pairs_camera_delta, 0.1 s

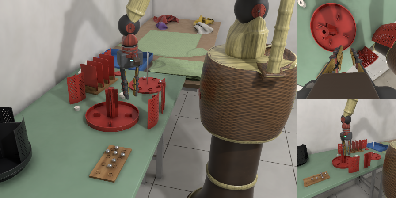R -73 -28 1255, 0 88 47, 92 -19 35, 28. Base. Camera 699, 1 -89 -46

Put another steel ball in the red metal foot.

position x=-11 y=+39 z=-44 rotation rx=-1.0 ry=+2.0 rz=+1.5 | base forward=+0 left=+0 turn_left=+0.0
